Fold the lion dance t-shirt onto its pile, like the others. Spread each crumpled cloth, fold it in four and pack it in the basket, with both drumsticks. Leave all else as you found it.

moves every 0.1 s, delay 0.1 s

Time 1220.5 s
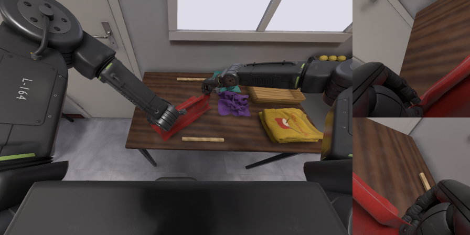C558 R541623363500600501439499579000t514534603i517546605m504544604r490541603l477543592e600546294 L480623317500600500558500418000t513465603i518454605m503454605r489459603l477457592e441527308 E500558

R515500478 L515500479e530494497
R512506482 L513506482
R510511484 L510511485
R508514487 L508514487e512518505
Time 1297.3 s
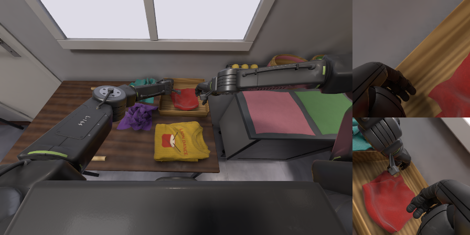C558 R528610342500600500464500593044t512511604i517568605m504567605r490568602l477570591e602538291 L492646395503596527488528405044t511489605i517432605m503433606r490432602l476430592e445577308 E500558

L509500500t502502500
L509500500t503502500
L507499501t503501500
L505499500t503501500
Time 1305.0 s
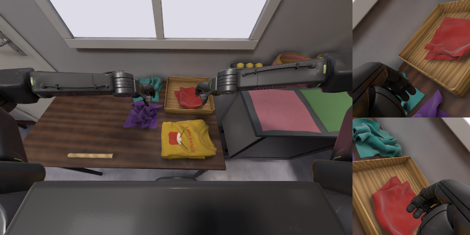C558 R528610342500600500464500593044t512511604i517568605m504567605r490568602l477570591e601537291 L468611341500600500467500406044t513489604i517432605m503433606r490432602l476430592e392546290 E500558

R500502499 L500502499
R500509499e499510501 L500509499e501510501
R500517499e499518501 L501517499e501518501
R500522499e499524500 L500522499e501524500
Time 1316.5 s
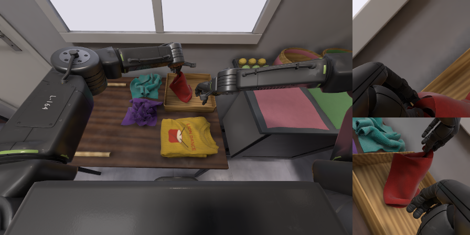C558 R528610342500600500464500593044t512511604i517568605m504567605r490568602l477570591e601537291 L503603385501599516493516402000t513467604i518456605m503456605r489461602l477459592e438549312 E500558

L500441494514508498500e481474495
L499443493514508498500e479476493
L499444493515508497500e480479493
L498445492515508497500
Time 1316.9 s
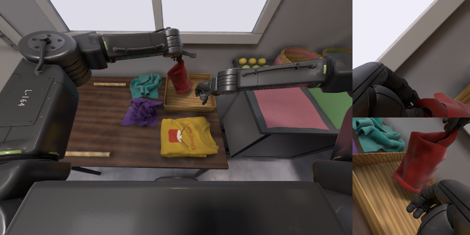C558 R528609342500600500464500593044t512511604i517568605m504567605r490568602l477570591e601537291 L503585384505595530485530406000t513467604i518455605m503456605r489461602l477459592e432541310 E500558

L497448492515508497500
L497450492515507496500
L497453493515507496500
L497457493515507496500e482490492
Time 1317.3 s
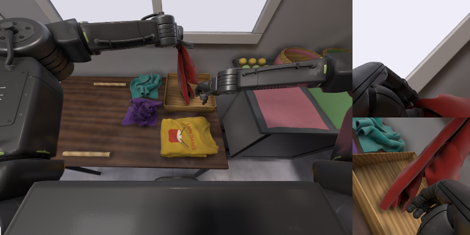C558 R528609342500600500464500593044t512511604i517568605m504567605r490568602l477570591e601537291 L503568382510589544479545413000t513467604i518455605m503456605r489461602l477459592e425536308 E500558

L497460493514507496500
L497464493513506496500
L497469494511505496500
L497478496
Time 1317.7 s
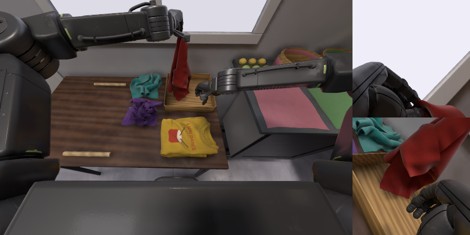C558 R528610342500600500464500593044t512511604i517568605m504567605r490568602l477570591e601537291 L503556381518581556476558423000t513467604i518455605m503456605r489461602l477459592e420533305 E500558

L498487497
L499494498502501499500
hold
hold
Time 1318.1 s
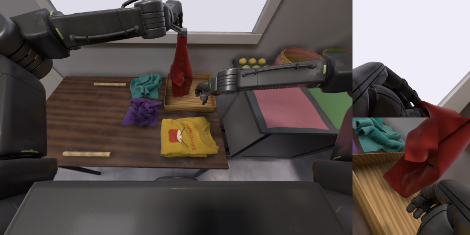C558 R528610342500600500464500593044t512511604i517568605m504567605r490568602l477570591e601537291 L502550380521577560475564427000t513467604i518455605m503456605r489461602l477459592e418533304 E500558

hold
L499499499
hold
hold
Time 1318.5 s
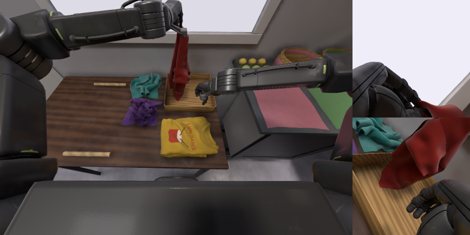C558 R528610342500600500464500593044t512511604i517568605m504567605r490568602l477570591e601537291 L502550380521577560475564427000t513467604i518455605m503456605r489461602l477459592e418533304 E500558

hold
hold
hold
hold
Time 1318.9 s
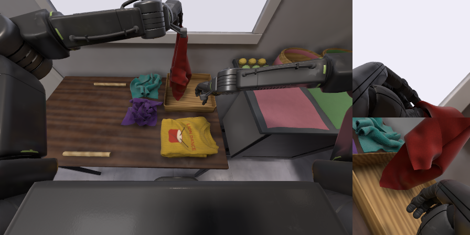C558 R528610342500600500464500593044t512511604i517568605m504567605r490568602l477570591e601537291 L502550380521577560475564427000t513467604i518455605m503456605r489461602l477459592e418533304 E500558

hold
hold
hold
hold
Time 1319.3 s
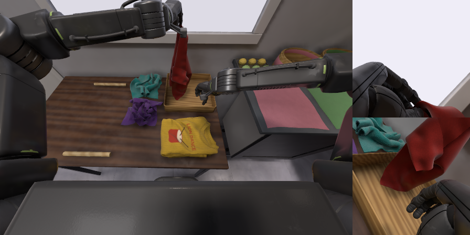C558 R528610342500600500464500593044t512511604i517568605m504567605r490568602l477570591e601537291 L502550380521577560475564427000t513467604i518455605m503456605r489461602l477459592e418533304 E500558

hold
hold
hold
hold
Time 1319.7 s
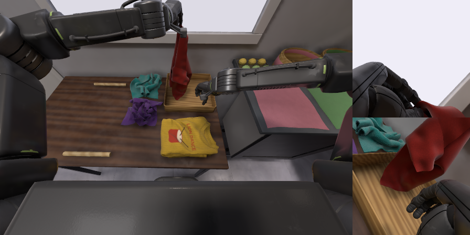C558 R528610342500600500464500593044t512511604i517568605m504567605r490568602l477570591e601537291 L502550380521577560475564427000t513467604i518455605m503456605r489461602l477459592e418533304 E500558

hold
hold
hold
hold
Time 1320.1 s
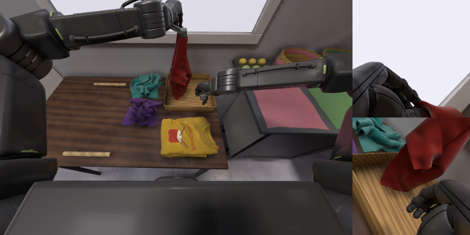C558 R528610342500600500464500593044t512511604i517568605m504567605r490568602l477570591e601537291 L502550380521577560475564427000t513467604i518455605m503456605r489461602l477459592e418533304 E500558

hold
hold
hold
hold
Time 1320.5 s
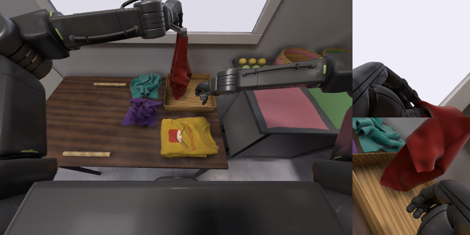C558 R528610342500600500464500593044t512511604i517568605m504567605r490568602l477570591e601537291 L502550380521577560475564427000t513467604i518455605m503456605r489461602l477459592e418533304 E500558

L500491498502501500500
L499482498505501499500
L499471497507501498500
L498464497509501497500e497491496
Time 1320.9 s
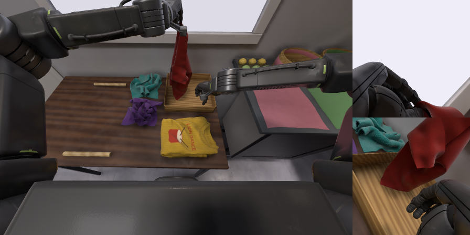C558 R528610342500600500464500593044t512511604i517568605m504567605r490568602l477570591e601537291 L502547380522575562475566429000t513467604i518455605m503456605r489461602l477459592e417532304 E500558

L498458496510501497500e496489495
L497454495511502496500e495488494
L496451494511502496500
L495450493511503496500
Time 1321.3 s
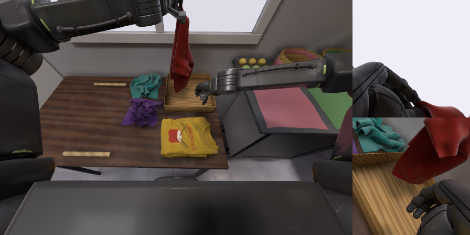C558 R528610342500600500464500593044t512511604i517568605m504567605r490568602l477570591e601537291 L502535380525568569476574437000t513467604i518455605m503456605r489461602l477459592e416529303 E500558

L494450491511503496500
L491450489511503496500
L488452485510503496500e488490490
L485454482510503496500e485489487
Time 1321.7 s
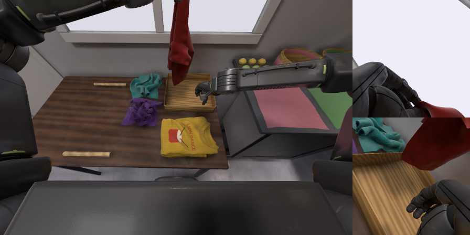C558 R528610342500600500464500593044t512511604i517568605m504567605r490568602l477570591e601537291 L500520378530559575478581446000t513467603i518455605m503456605r489461602l477459592e414526301 E500558

L484457480509502496500
L483462479508502496500
L484467480506502497500
L486473482505502498500
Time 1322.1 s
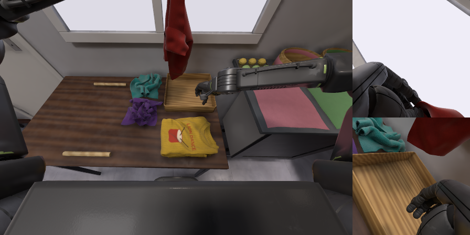C558 R528609342500600500464500593044t512511604i517568605m504567605r490568602l477570591e601537291 L495507372534550579480586454000t513467603i518455605m503456605r489461602l477459592e409523297 E500558

L490481487
L494489492502501499500
hold
hold
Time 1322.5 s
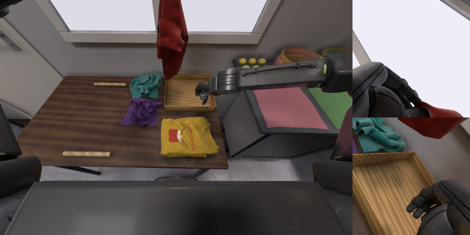C558 R529609342500600500464500593044t512511604i517568605m504567605r490568602l477570591e601537291 L493501369536547581480588457000t513467603i518455605m503456605r489461602l477459592e405522294 E500558

hold
hold
hold
hold
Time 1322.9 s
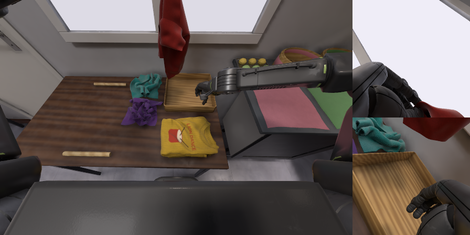C558 R528609342500600500464500593044t512511604i517568605m504567605r490568602l477570591e601537291 L492501369536547581481588457000t513467603i518455605m503456605r489461602l477459592e405522293 E500558

hold
L501500499
hold
hold
